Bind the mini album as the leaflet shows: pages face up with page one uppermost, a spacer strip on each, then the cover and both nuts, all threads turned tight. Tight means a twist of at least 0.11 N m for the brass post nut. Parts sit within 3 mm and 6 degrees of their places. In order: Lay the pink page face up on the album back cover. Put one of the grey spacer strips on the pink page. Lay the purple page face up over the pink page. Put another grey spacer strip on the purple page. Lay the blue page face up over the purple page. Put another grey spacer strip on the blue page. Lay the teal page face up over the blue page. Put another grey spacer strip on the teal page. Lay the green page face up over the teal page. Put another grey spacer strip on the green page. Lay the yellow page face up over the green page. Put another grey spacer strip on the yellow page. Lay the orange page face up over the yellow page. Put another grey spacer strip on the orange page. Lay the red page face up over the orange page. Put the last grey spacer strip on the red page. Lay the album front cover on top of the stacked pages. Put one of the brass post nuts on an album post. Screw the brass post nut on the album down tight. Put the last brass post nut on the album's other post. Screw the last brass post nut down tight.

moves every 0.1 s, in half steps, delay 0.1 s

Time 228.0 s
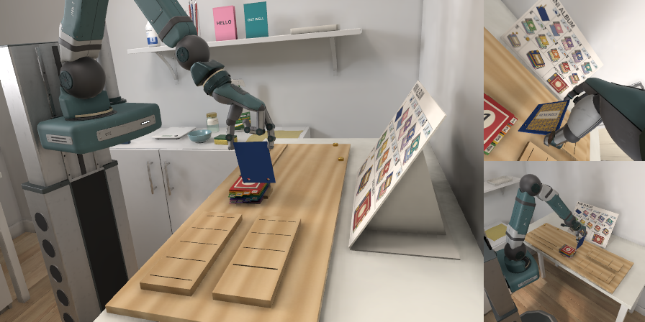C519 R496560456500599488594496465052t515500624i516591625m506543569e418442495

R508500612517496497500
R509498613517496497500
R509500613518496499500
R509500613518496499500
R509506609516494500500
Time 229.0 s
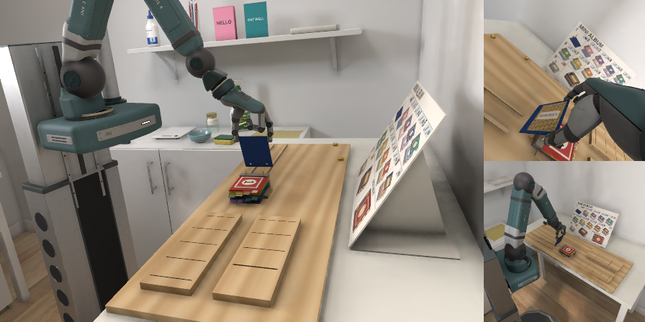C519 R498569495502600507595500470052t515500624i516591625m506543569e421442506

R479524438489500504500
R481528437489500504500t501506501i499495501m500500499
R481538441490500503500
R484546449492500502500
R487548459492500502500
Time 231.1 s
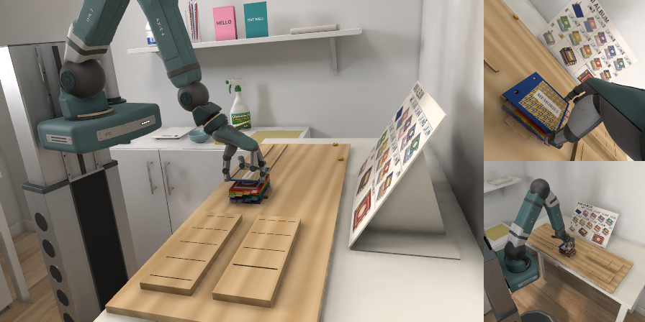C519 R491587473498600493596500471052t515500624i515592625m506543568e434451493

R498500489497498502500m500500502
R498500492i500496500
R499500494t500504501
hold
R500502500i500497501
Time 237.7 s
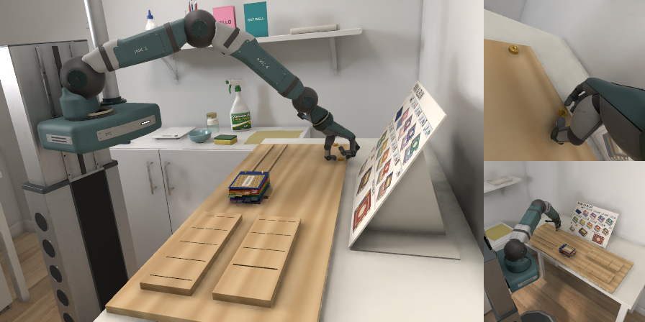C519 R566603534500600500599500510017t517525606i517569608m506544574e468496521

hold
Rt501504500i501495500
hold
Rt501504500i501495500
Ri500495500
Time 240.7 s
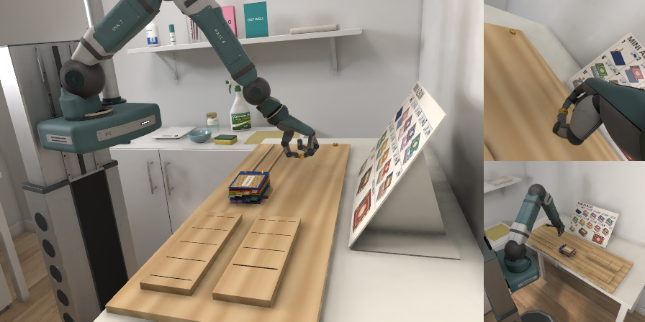C519 R529590509500600500600500495005t518532606i518560608m506545563e453465510

R405480431498514501500
R408482431499516503500
R413484436499518503500
R435502450501514502500
R461518470498508501500
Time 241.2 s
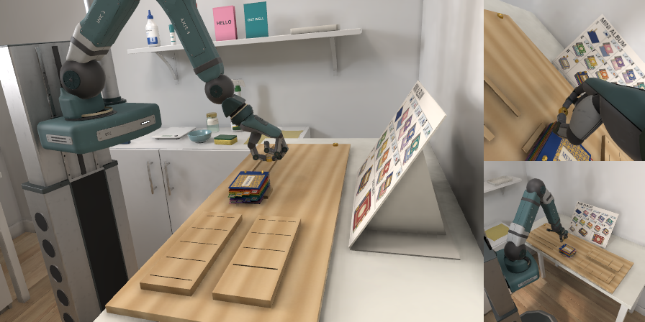C519 R506585493500600500598500481005t518532606i518560608m506545563e440454503

R484518484
R495508491
hold
hold
hold
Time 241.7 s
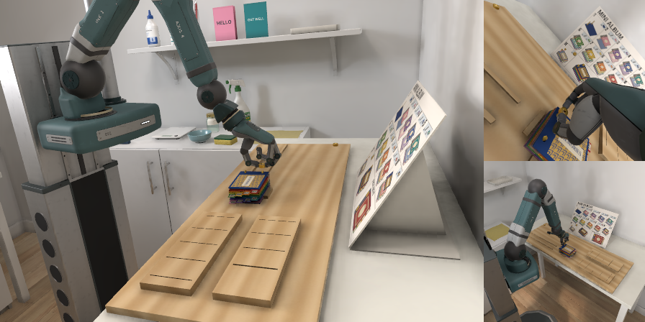C519 R502588490500600499598500479005t518532606i518560608m506545563e440454501

hold
R499504498500502500500
R499508498
R501510497
R502508499
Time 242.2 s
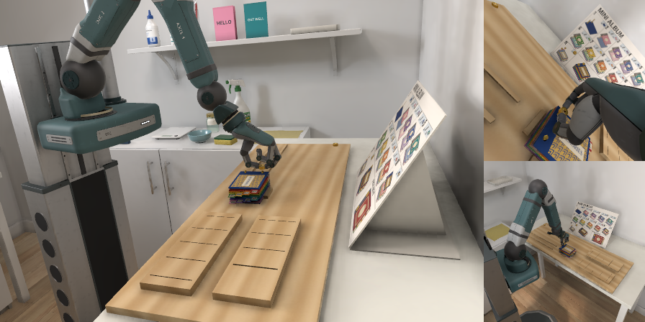C519 R502589490500600500598500478005t518532606i518560608m506545563e441455500

R500506500
R500504500
hold
R501502502
R498502501
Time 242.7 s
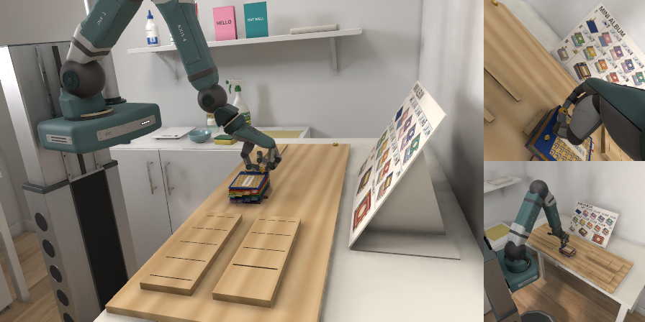C519 R503590490500600500598500478005t518532606i518560608m506545563e442456500

hold
R499500498
R500502500
R500504500
R500506500
R500504500
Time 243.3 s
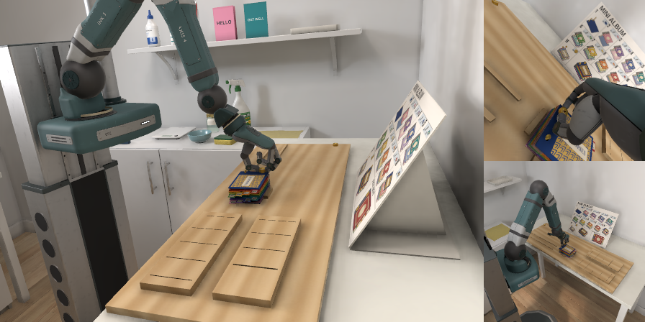C519 R502591490500600500598500478005t518532606i518560608m506545563e443457500

R500504500
hold
hold
hold
R501502506501500502500t499505497i501492495
R503502510501498502500t500506497i502491496m500500501
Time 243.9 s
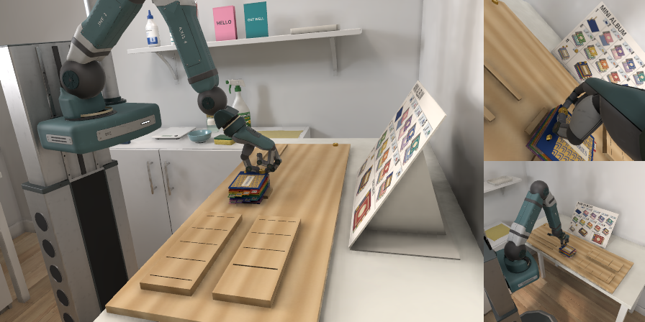C519 R503592490499600500598500478005t518532606i518560608m506545563e443457500

R503502510t500502499i501497499
Rt500499500i500501500m500500499
Rt500496501i499503500m500500499
Rt500494501i499505500
hold
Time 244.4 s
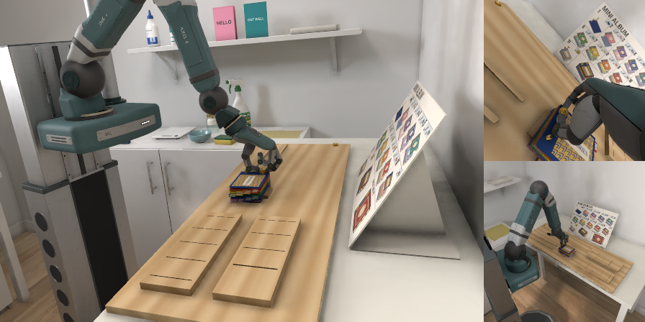C519 R503592492499600500598501479009t518530607i518562608m506545563e443457501

Rt500499499i500503500m500499504
Rm500498507
Rm500498507
R501500497500500504500i500500499m500500506
R500498496501500509500m500501505
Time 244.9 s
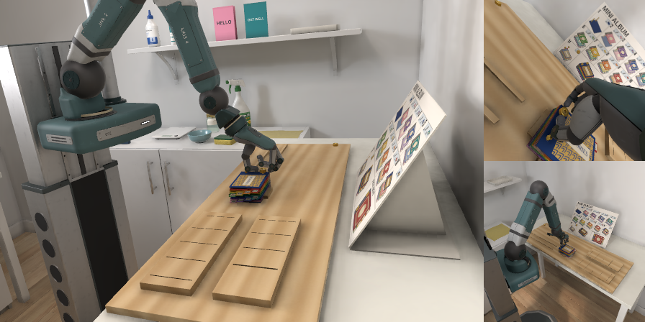C519 R503592491498600500598502479012t518527606i518566608m506543571e443457500

R500498496
hold
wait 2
Rt499505500i500495500
hold
Rt500504500i501495500
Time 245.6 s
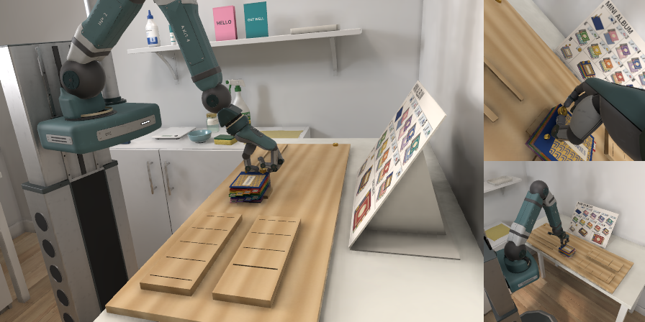C519 R503592491495600500598505479009t517530606i518564608m506543574e443457500

Rt500498500i500495500
Ri500495500
R500500500501500502500t500501499i500498499
Rt501506497i501497497m500500497
Rt501509496i501495496
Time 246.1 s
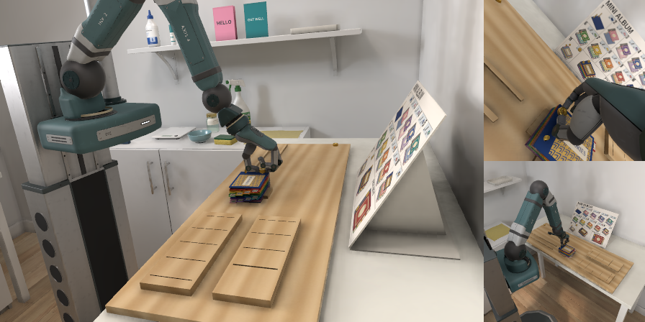C519 R503592491494600501598506479007t517530606i518559608m506544574e443457500

Rm500500497
Rt501508497i502491496m500500497
Rm500500497
Rm500500497
Rt500507497m500500497
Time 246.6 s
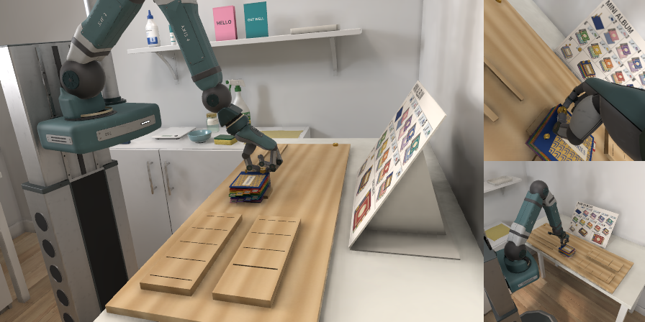C519 R503592491495600501598505479004t518532606i519560608m506544568e443457500

R500500500500500500500
Rm500500497
hold
hold
Rm500501498
hold
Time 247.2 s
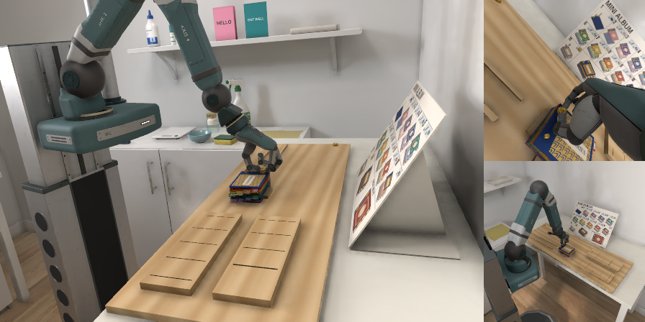C519 R503592491495600501598505479005t518532606i519560608m506544563e443457500

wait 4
Rt501505498i501496498m500500501
Rt500498500i500504500m500500502
Rt499498500i501505500m500500503
Rt495498500i504503500
Rt491501500i508499500m500500502
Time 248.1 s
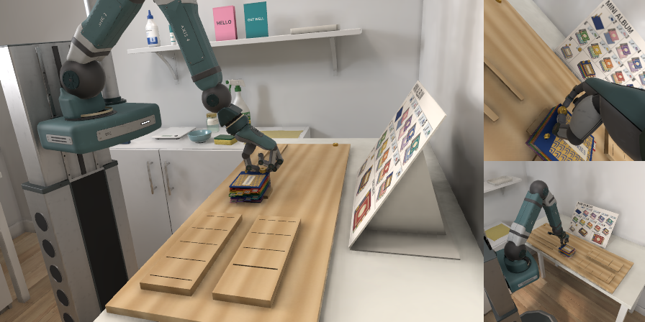C519 R503592491495600501598505479009t517531606i520564608m506545565e443457500

Rt490502500i509496500m500500502
Rt493503500i506496500
Rt499506499i500494499m500500502
Rt505509498i496491497
Rt508511497i494489496
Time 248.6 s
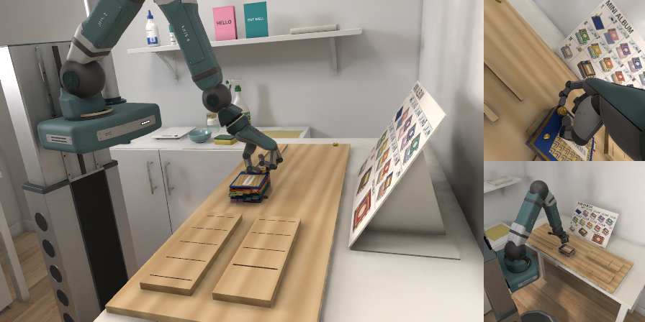C519 R503592491495600501598505479001t508535606i528558608m506545568e443457500

Rt508507497i495492496
R500502500
Rt508507496i494492495
Rt509508496m500500501
Rt509508495i494492494
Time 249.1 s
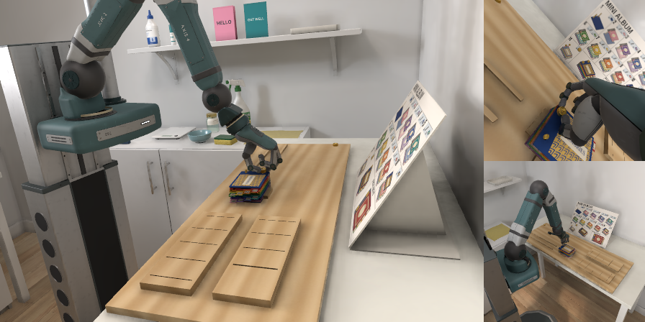C519 R503592491495600501598505479001t510535607i526558609m506545568e443456500

Rt510509495
Ri496491494
Rt507510494i498490495
Rt506511494
Rt502499500i499501500
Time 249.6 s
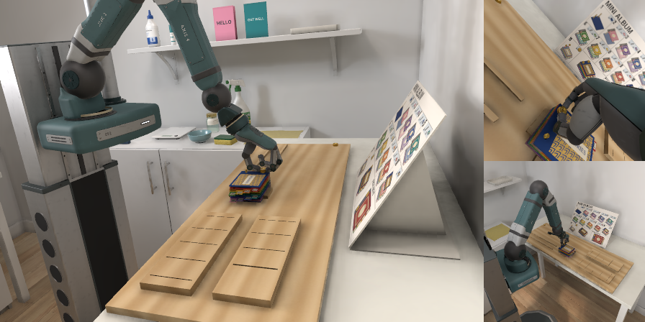C519 R503592491495600501598505479004t519533607i518560609m506545569e443456500

Rt502498500i500504500
Rt501497500i500505500
Rt497498499i502503499
Rt491500499i507500499
Rt488502500i511497500
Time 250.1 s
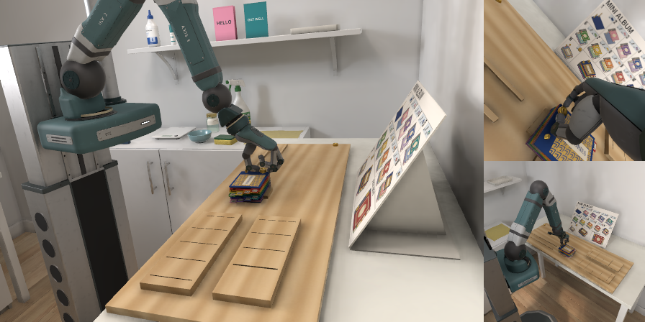C519 R503592491495600501598505479010t519530606i519565608m506545569e443457500

Rt489503500i509496500
Rt495505500i503494500
Rt502508498i497492498
Rt507511497i494489496
Rt508508498
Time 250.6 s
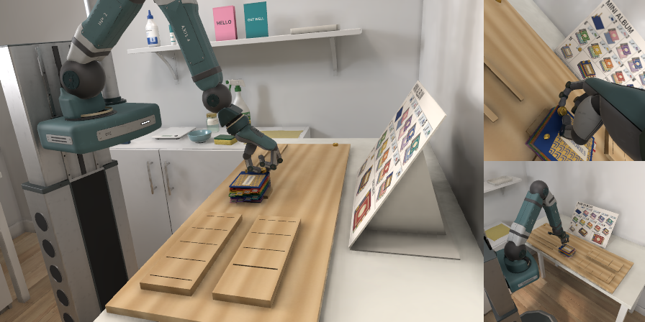C519 R503592491495600501598505479000t508536606i528557608m506545569e443457500

Ri495492496
Rt508507496
Rt508507496i494492495
Rt509507495
Rt510508495
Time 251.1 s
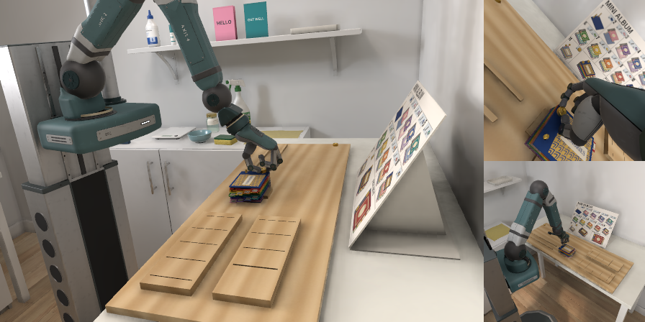C519 R503592491495600501598505479003t511534607i523559609m506545569e443457500

Ri497491494
Rt508510494
hold
Rt503499499i498500499
Rt502498499i498503500
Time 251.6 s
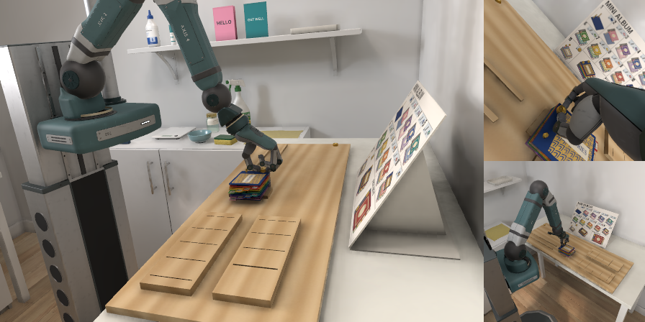C519 R503592491495600501598505479005t519533606i519560608m506545569e443457500

Rt502497499i498505500
Rt499498500i500504500
Rt494500500i505501500
Rt489501500i510498500
Rt488503500i511496500
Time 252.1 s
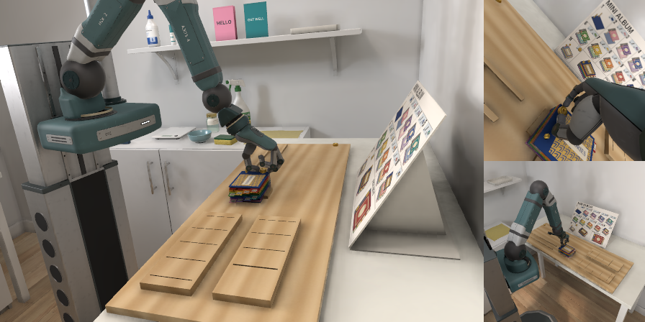C519 R503592491495600501598505479009t514531606i523564609m506545569e443457500

Rt492504500i506495500
Rt499507499i500493498
Rt505510497i495490496
Rt508511497i494489496
Rt508507498i495492496
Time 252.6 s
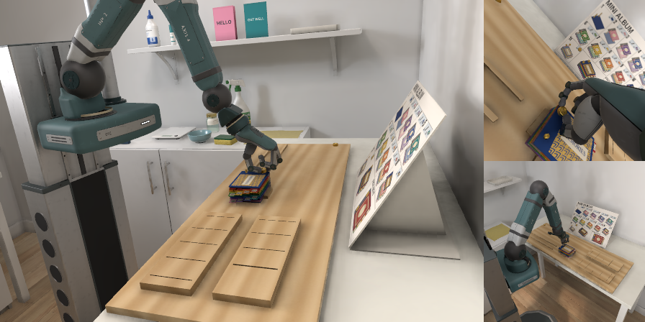C519 R503592491495600501598505479000t508537606i528557608m506545569e443457500

Ri494492495
Rt509506496
hold
Rt510508495i496491494
Ri496491494
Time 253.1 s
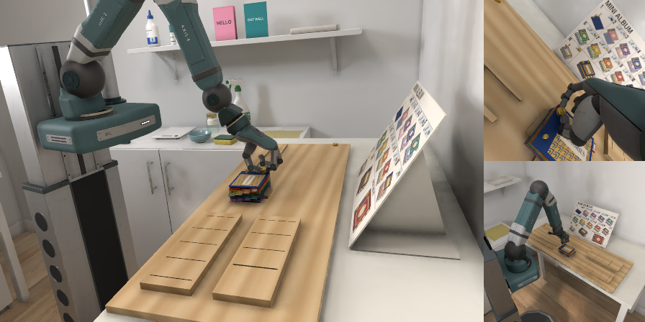C519 R503592491495600501598505479003t512534607i524559609m506545569e443456500

Rt509509494
Rt508510494i497490494
hold
Rt503499499i498502500
Rt502498499i499505500
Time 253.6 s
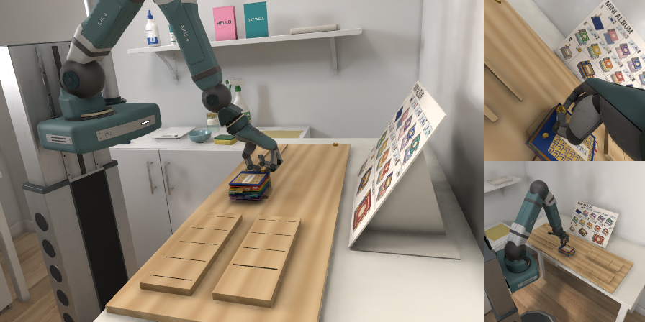C519 R503592491495600501598505479004t520533607i518560608m506545569e443457500

Rt500497499
Rt496498500i503503500
Rt491500500i509500500
Rt488502500i512497500
Rt490503500i508495500
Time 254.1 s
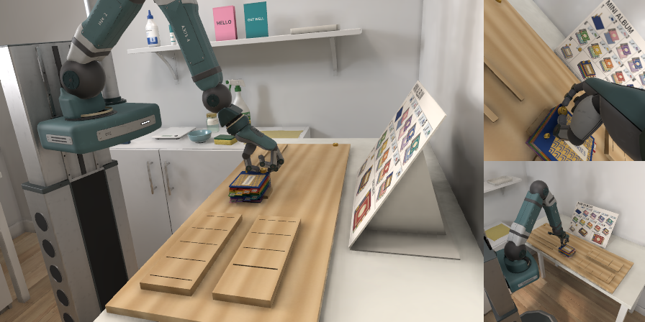C519 R503592491495600501598505479008t512531606i526564609m506545569e443457500

Rt496505500i502494499
Rt503509498i496491497
Rt507511497i494489496
Rt508508498
Rt508507497i495492495
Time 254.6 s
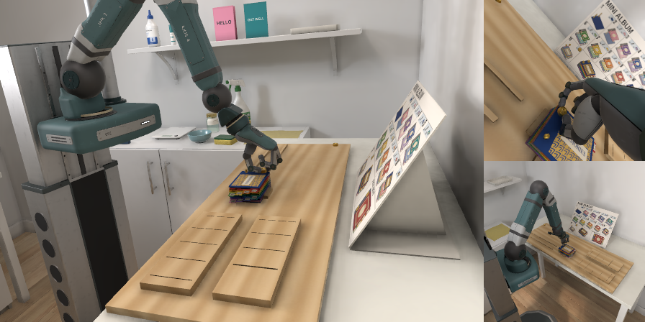C519 R503592491495600501598505479000t509536606i528557608m506545569e443457500

Rt508507496i494492494
Rt508507495
Rt509508495i494492494
Rt509509495
Ri495491494
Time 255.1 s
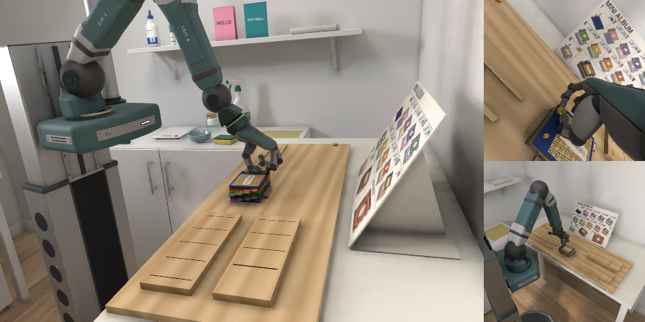C519 R503592491495600501598505479003t514534607i524560609m506545569e443457500

Rt507510494
hold
Rt503499499i499500499
Rt502498500i499503500
Rt502497500i499504500
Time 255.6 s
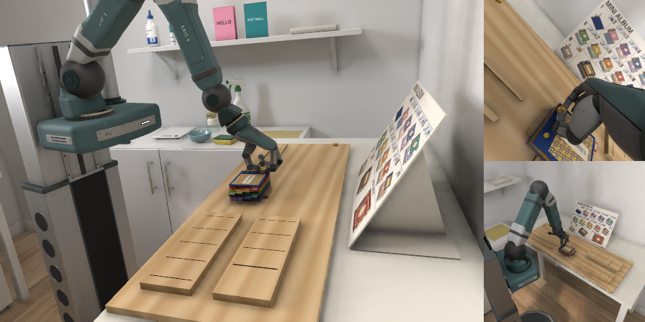C519 R503592491495600501598505479005t520532606i518561608m506545569e443457500

Rt498498500i501503500
Rt493500500i506501500
Rt488502500i510498500
Rt488503500i510496500
Rt493504499i505495499
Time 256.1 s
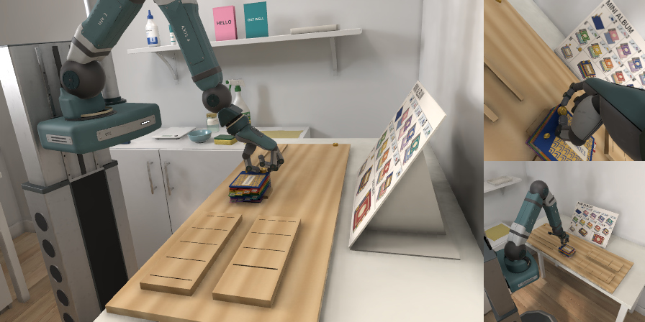C519 R503592491495600501598505479008t511531606i526563609m506545569e443457500

Rt501507499i499492498
Rt506510497i494489496
Rt507510497i494490496
Rt508507497
Ri495492495
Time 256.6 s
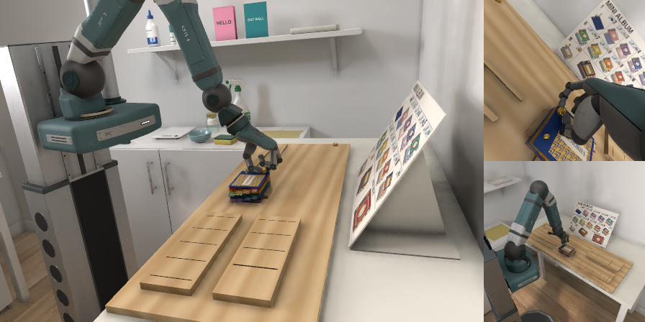C519 R503592491495600501598505479000t508536607i528557609m506545569e443457500

Rt509507496
Rt509508495i494492494
Rt509509495
Ri495491494
Rt508510494
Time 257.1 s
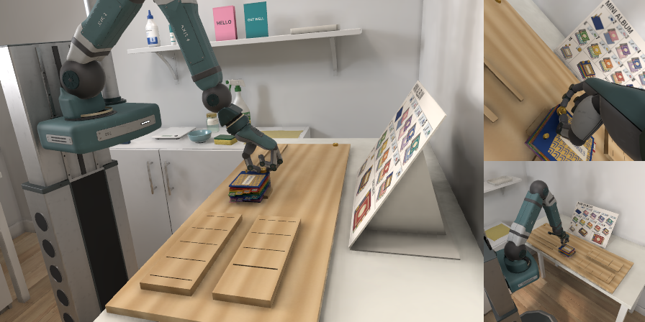C519 R503592491495600501598505479003t514534607i523560609m506545569e443457500

hold
Rt506511494i500490495
Rt502499499i498502499
Rt502497499i498505499
Rt500497500
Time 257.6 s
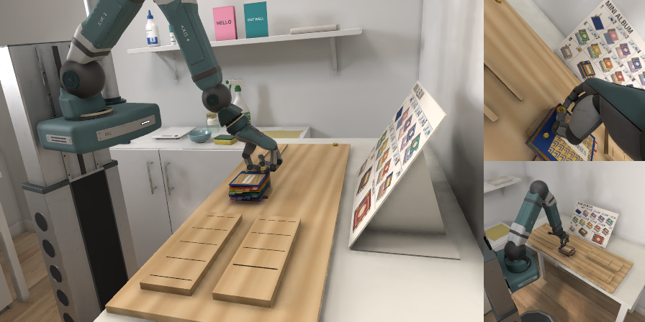C519 R503592491495600501598505479007t520531606i518562608m506545569e443457500

Rt495499500i504502500
Rt489501500i509499500
Rt487502500i511496500
Rt491503500i507495500
Rt498506499i501493499
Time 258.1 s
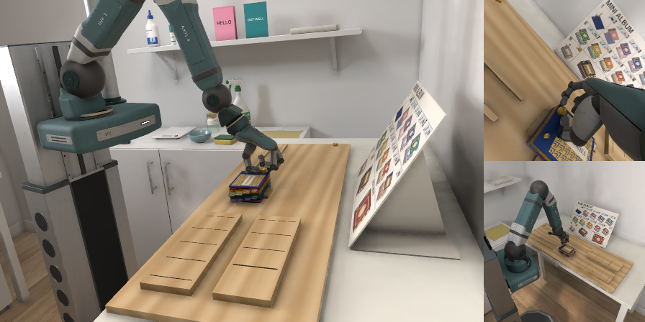C519 R503592491495600501598505479007t508531606i528562608m506545569e443457500

Rt505510498i496491497
Rt508511497i494489496
Rt508507498i495492496
R500502500t508507497i494492495
Rt508507496
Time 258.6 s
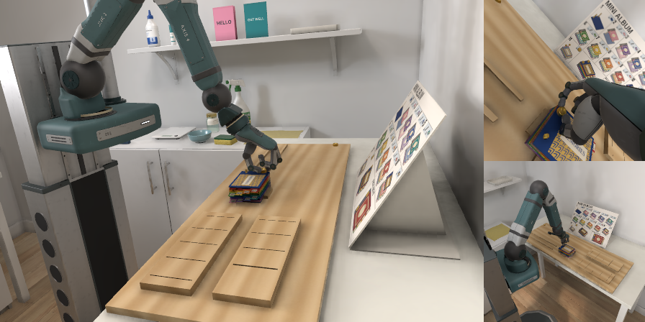C519 R503592491495600501598505479000t509536607i528557609m506545569e443457500

Rt508508495i494492494
Rt508509495
Rt509509494i496491494
Rt509510494
Ri498490495
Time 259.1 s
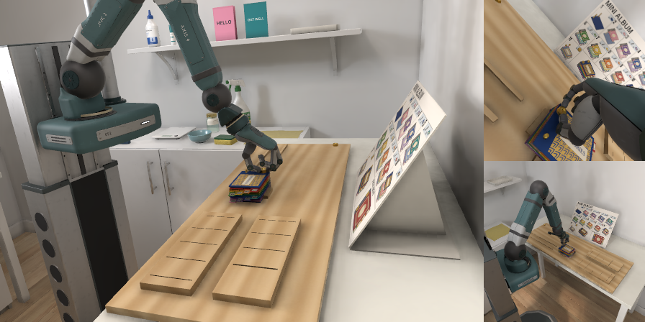C519 R503592491495600501598505479004t517533607i521560609m506545569e443457500

Rt505511494
Rt502499500i498501500
Rt502498500i499504500
Rt501497500i499505500
Rt498498499i502503499
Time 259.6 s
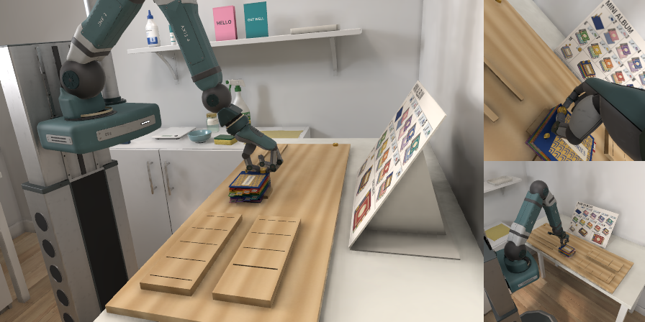C519 R503592491495600501598505479007t520531607i518563609m506545569e443457500

Rt492500499i507500499
Rt488502500i511497500
Rt488503500i509496500
Rt495505500i504494500
Rt502508499i497492498
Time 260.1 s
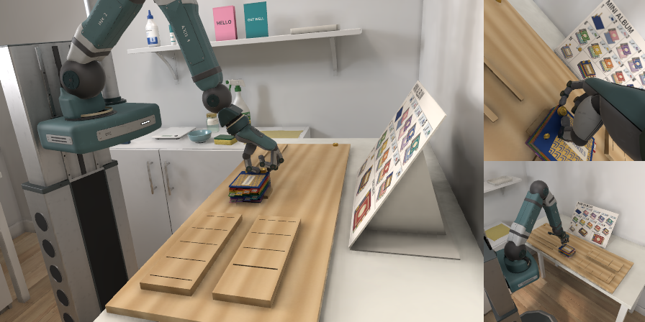C519 R503592491495600501598505479006t507532606i529561608m506545569e443457500

Rt507511497i494489496
Rt508508497i494491496
hold
Rt508507496
Rt508508496i495492495
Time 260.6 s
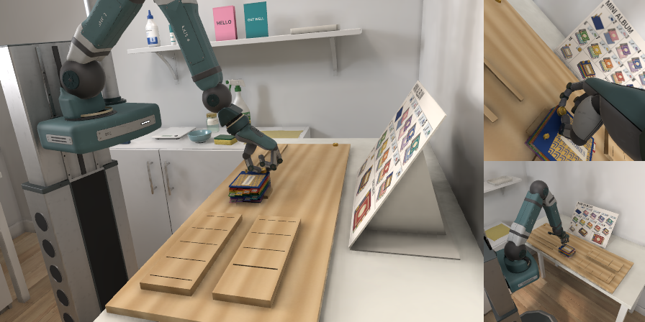C519 R503592491495600501598505479001t510535607i526558609m506545569e443457500

Rt509508495
Ri495491494
Rt509510494
Rt508510494
Ri500490495
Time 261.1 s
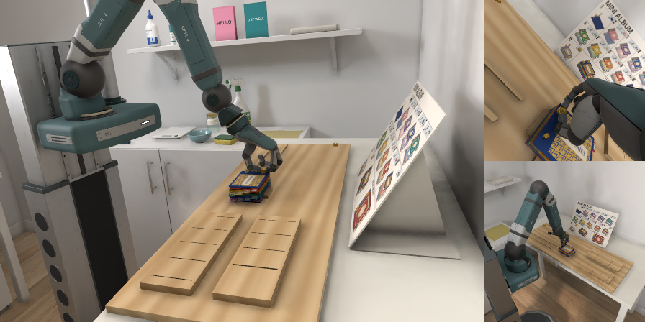C519 R503592491495600501598505479004t517533607i519560609m506545569e443457500

Rt503499499i499500499
Rt502499499i499503499
Rt501497500i499505500
Rt499498500i500504500
Rt494499500i505501500
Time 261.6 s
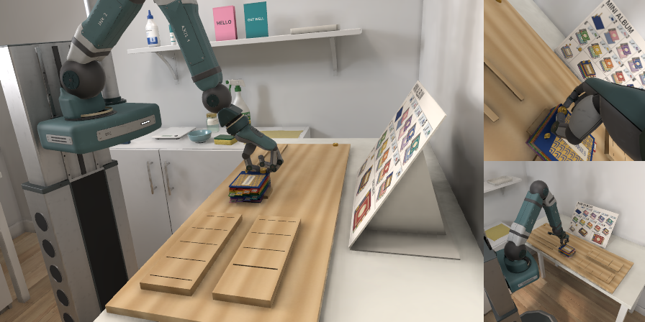C519 R503592491495600501598505479009t521531606i518564608m506545569e443457500

Rt489501500i510498500
Rt487503500i511496500
Rt492504500i506495500
Rt500507499i500493498
Rt506510497i495490496
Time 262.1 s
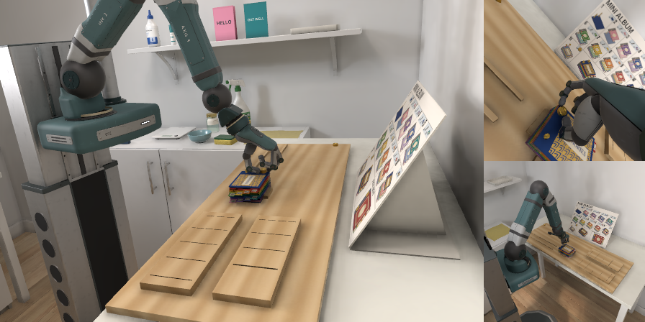C519 R503592491495600501598505479004t507533606i529560608m506545569e443457500

Rt507511496i494489495
Rt508507497i495491496
hold
Rt509507496i494492495
Ri493492495
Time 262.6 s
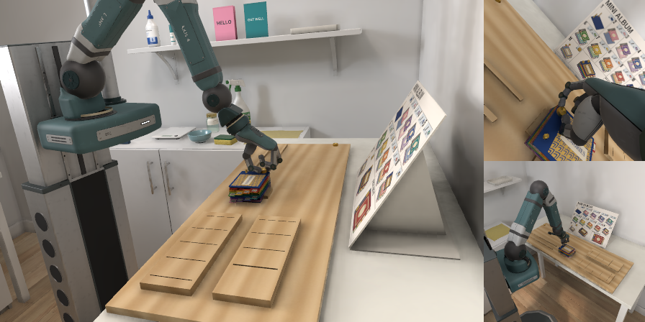C519 R503592491495600501598505479000t510536606i528557608m506545569e443457500

Rt509508495
Rt509509494i495491494
Rt509510494i497490494
hold
Rt505510495i500490495
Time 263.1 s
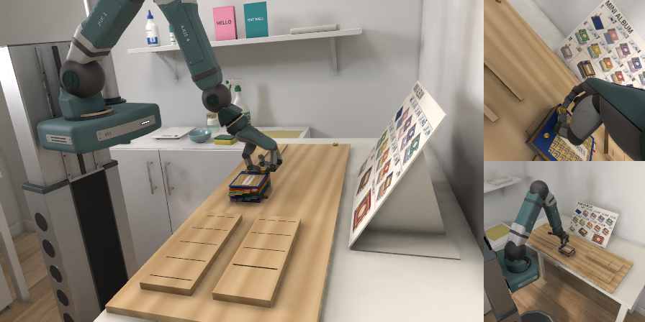C519 R503592491495600501598505479004t518533607i519560609m506545569e443457500

Rt502499499i499501499
Rt502498499i499504499
Rt501497500i500505500
Rt496498500i503503500
Rt491500500i508500500
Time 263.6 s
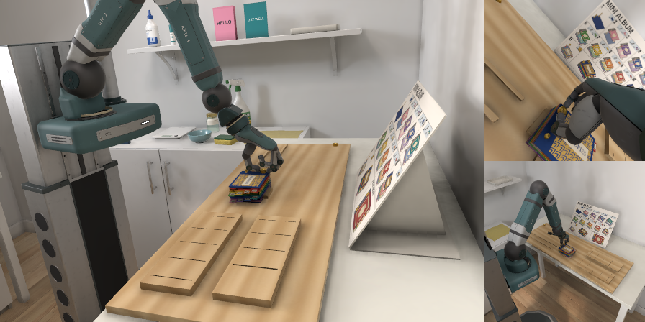C519 R503592491495600501598505479009t520530606i518564608m506545569e443457500

Rt487502500i511496500
Rt490503500i508495500
Rt496505500i502494499
Rt504509498i497491497
Rt507511497i494489496
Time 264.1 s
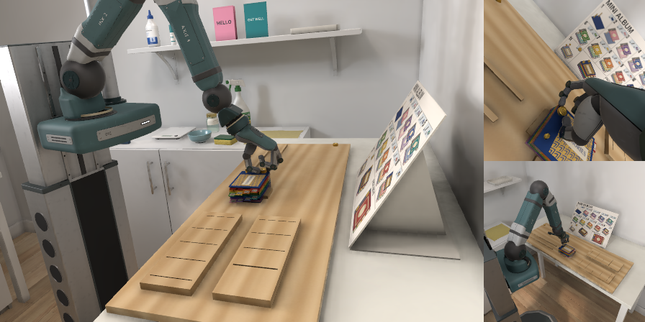C519 R503592491495600501598505479002t507534606i529559608m506545569e443457500

Rt508508497
Rt508507497
Rt508507496i494492495
Rt509507495i494492494
Rt509508495i494492494
